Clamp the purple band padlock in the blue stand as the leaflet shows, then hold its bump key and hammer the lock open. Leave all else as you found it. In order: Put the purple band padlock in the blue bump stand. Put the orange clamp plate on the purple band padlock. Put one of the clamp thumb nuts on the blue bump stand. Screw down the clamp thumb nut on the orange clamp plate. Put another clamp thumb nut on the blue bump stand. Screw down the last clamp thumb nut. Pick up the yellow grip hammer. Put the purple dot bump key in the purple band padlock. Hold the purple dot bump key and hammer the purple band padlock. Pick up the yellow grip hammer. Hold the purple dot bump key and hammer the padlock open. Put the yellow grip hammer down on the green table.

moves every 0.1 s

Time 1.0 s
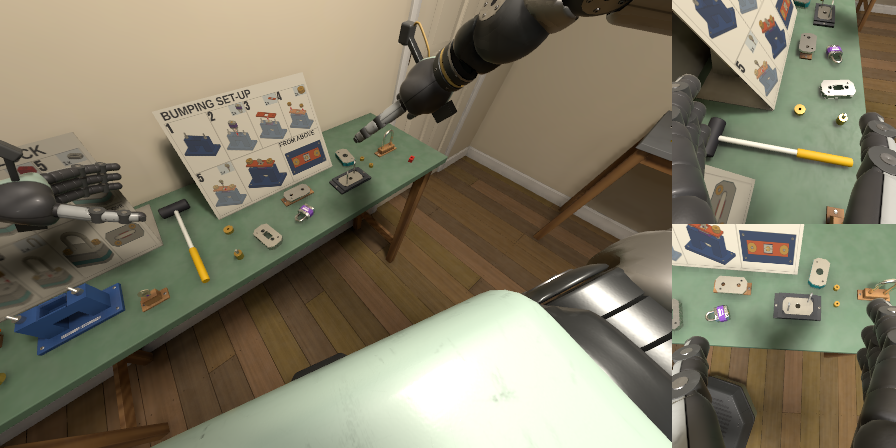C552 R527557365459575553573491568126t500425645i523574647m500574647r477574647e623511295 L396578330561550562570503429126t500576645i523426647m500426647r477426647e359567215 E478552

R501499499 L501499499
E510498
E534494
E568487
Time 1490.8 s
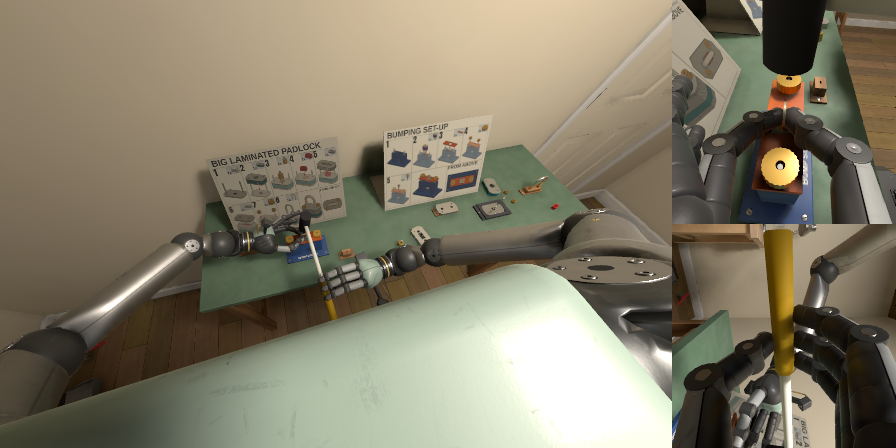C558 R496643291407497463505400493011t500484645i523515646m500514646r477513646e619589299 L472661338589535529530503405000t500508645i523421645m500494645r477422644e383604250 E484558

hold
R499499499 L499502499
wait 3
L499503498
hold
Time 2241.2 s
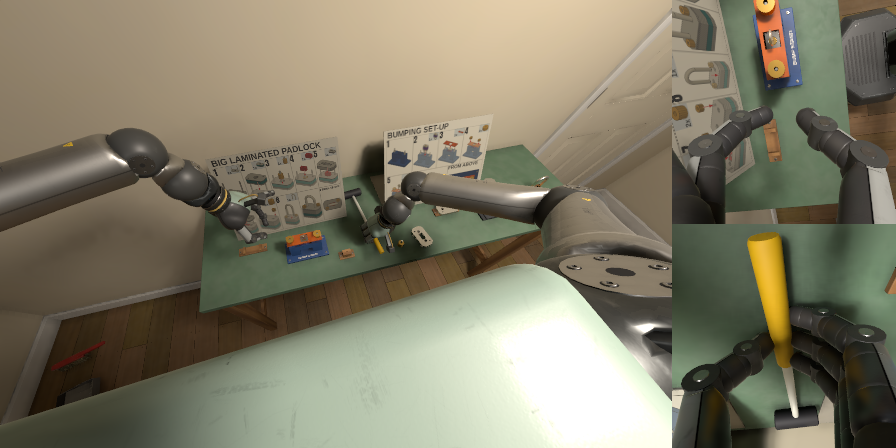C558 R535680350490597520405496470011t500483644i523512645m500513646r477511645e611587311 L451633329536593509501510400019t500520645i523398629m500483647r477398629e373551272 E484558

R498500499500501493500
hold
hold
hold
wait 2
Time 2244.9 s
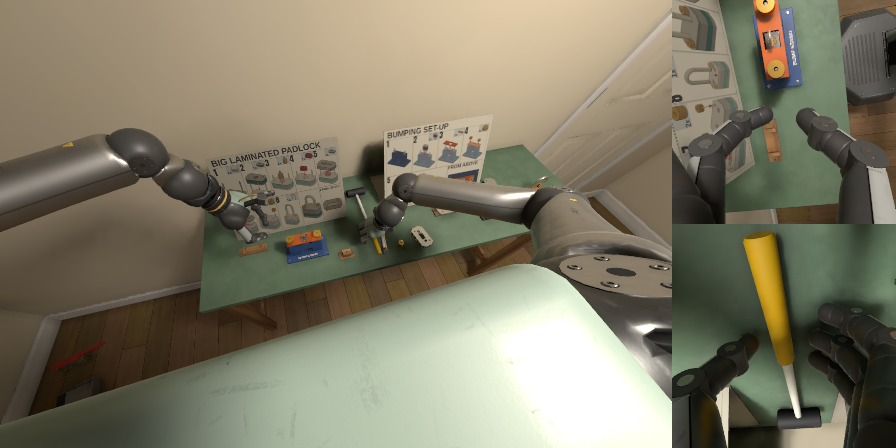C558 R535681351496597524402501479041t500469645i523537647m500529646r477528646e607589313 L451633329536593509501510400019t500520645i523398629m500483647r477398629e372551272 E484558

R499480498501499501500i500501501
R499471493503495501500i500494500
R497469487504491502500i500492499
R496473483506488503500i500493499
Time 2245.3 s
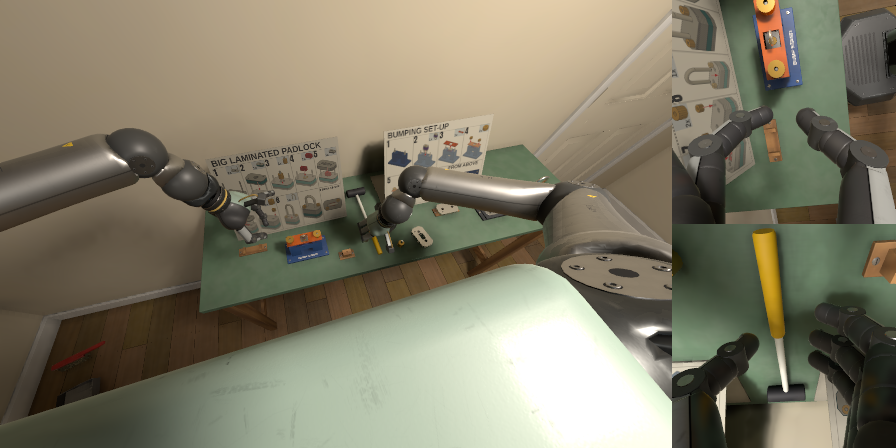C558 R534669348491596528405499470041t500469645i523532647m500529646r477528646e611585312 L451633329536593509501509400019t500520645i523398629m500483647r477398629e373551272 E484558

R495480481507486503500
R495484481507486503500i500498500
R495486483506488503500
R496488486505490503500
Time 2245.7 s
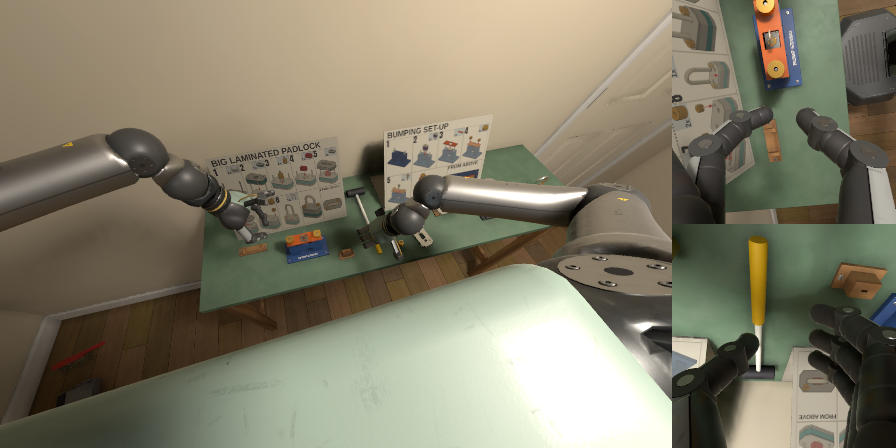C558 R531662341481592534412499452041t500469645i523529646m500529646r477528646e618580307 L451633329536593509501510400019t500520645i523398629m500483647r477398629e372551272 E484558

R497490488504491502500
R498492491504493502500
R498494493503495501500
R499497495
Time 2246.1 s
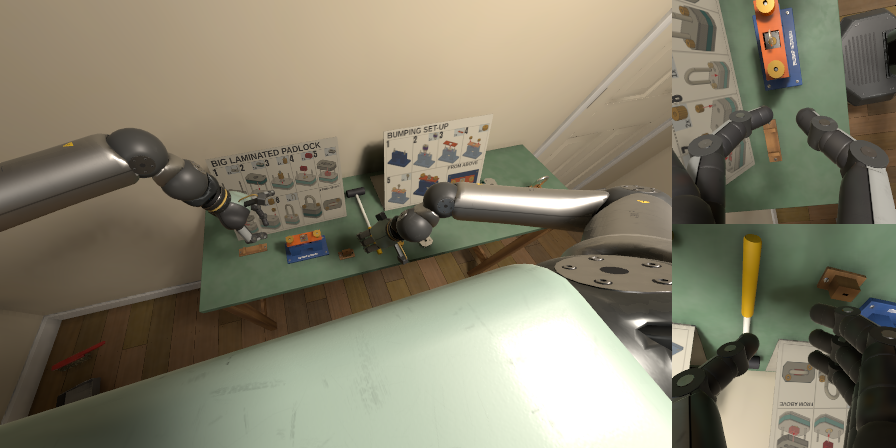C558 R530659337476590536417500444041t500469645i523529646m500529646r477528646e623578303 L451633329536593509501510400019t500520645i523398629m500483647r477398629e372551272 E484558

hold
R500499499
hold
R499499499500499501500
R498499496500496501500
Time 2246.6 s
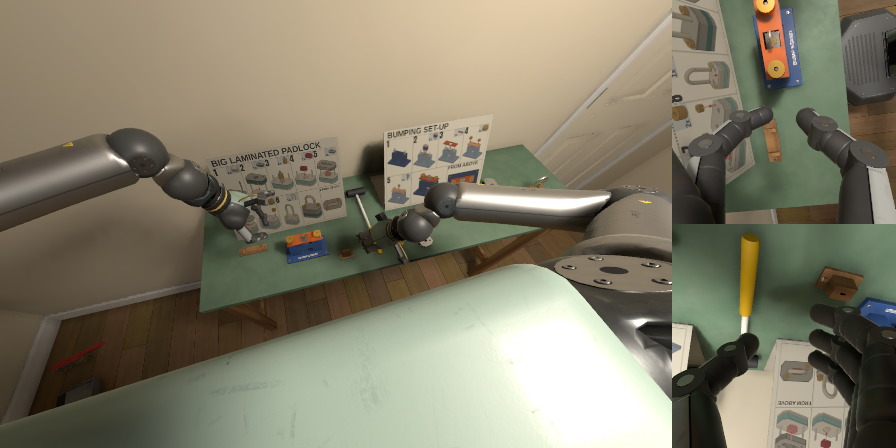C558 R530659337475590536418499443041t500469645i523529646m500529646r477528646e623577303 L451633329536593509501509400019t500520645i523398629m500483647r477398629e373551272 E484558

R497499493500492500500
R495499490500489500500
R494500489501486500500
R492500487500484500500
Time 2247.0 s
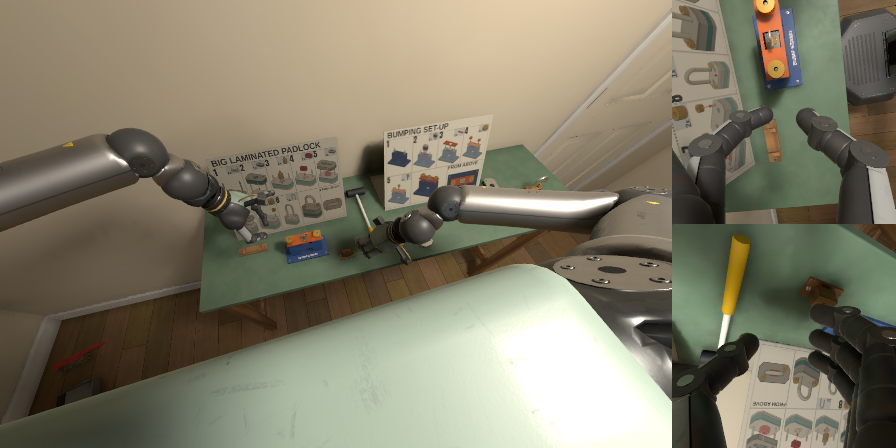C558 R528659333469590531429500429041t500469645i523529646m500529646r477528646e625576301 L451633329536593509501510400019t500520645i523398629m500483647r477398629e372551272 E484558

R492500485500483500500
R492499485500482500500
R492499486500483500500
R492499487500484500500
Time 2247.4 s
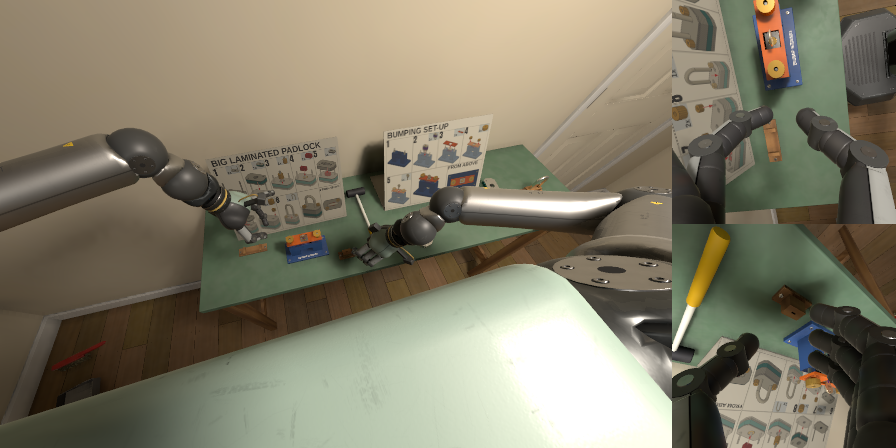C558 R524659327462590522450500414041t500469645i523529646m500529646r477528646e625576301 L451633329536593509501510400019t500520645i523398629m500483647r477398629e372551272 E484558

R493499488500486500500
R494499490500488500500
R495500492500490500500
R496500494500492500500
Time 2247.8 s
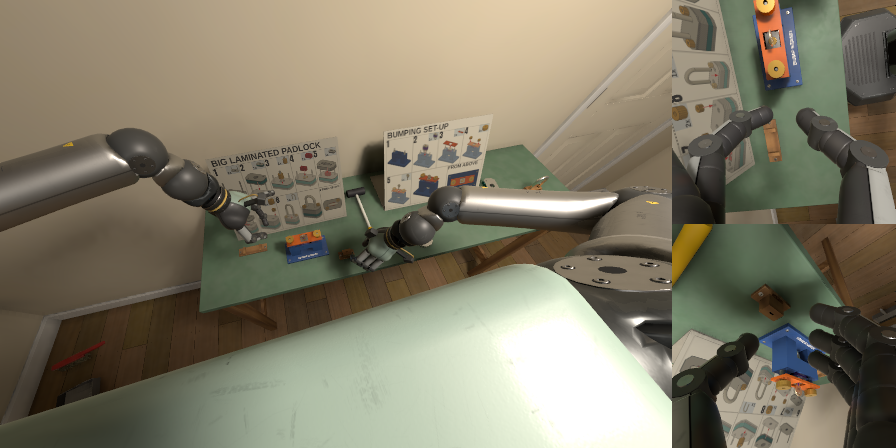C558 R522659323459590515465500406041t500469645i523529646m500529646r477528646e625576301 L451633329536593509501510400019t500520645i523398629m500483647r477398629e372551272 E484558

R497499495500494500500
R499499497e499498503
R500499498e499497503
hold
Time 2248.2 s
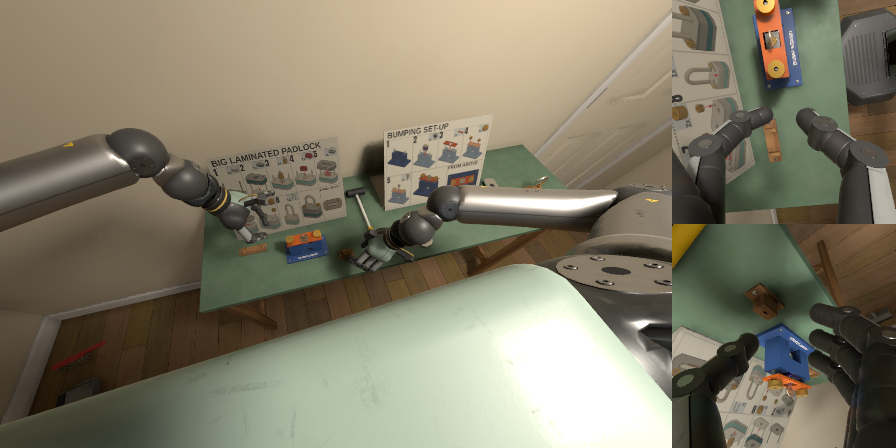C558 R521659322458590513469500405041t500469645i523529646m500529646r477528646e624576302 L451633329536593509501510400019t500520645i523398629m500483647r477398629e372551272 E484558

hold
hold
hold
hold
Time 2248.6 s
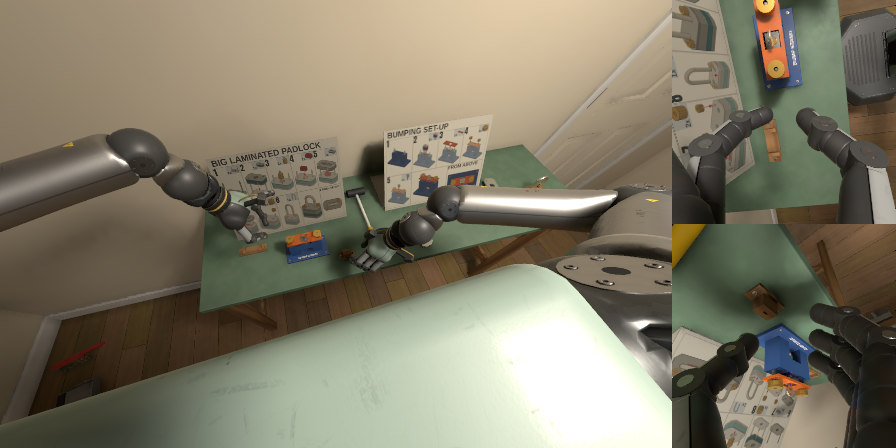C558 R521659322458590513469500405041t500469645i523529646m500529646r477528646e624575302 L451633329536593509501510400019t500520645i523398629m500483647r477398629e372551272 E484558

hold
hold
hold
hold
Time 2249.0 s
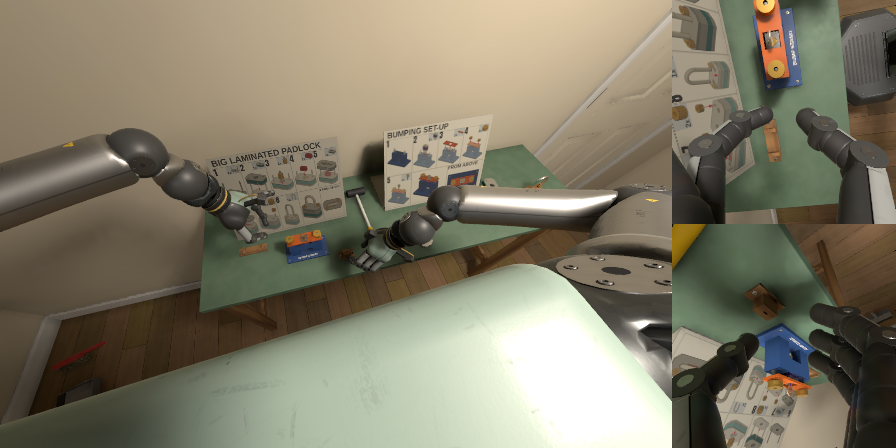C558 R521659322458590513469500405041t500469645i523529646m500529646r477528646e624575302 L451633329536593509501510400019t500520645i523398629m500483647r477398629e372551272 E484558

done
